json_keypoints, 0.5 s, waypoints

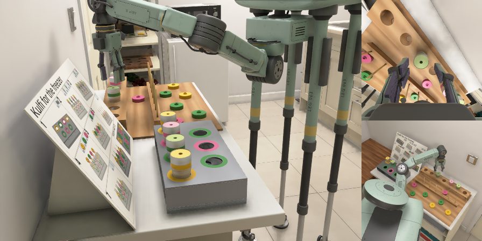R 729 -251 1014, 0 0 -100, 37 -93 0, 60. Base. Camera 1209 808 1296, -54 -75 -37, -80 60 -4
{"arm": {"points": [729.0, -250.9, 1134.0, 714.4, -213.8, 1014.0, 743.5, -288.1, 1014.0]}, "base": [0.0, 0.0, 0.000]}

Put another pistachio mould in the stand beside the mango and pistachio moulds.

{"arm": {"points": [728.1, -248.9, 1088.9, 713.4, -211.9, 968.9, 742.8, -286.0, 968.9]}}
